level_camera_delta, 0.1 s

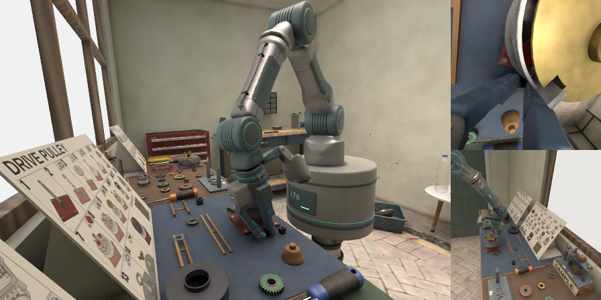R 91 283 492, 26 96 12, 88 -28 38, 14. Base. Camera 300, -1 16 99, 100 5 0

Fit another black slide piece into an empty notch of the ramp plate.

R500490500500500500495 B500500500
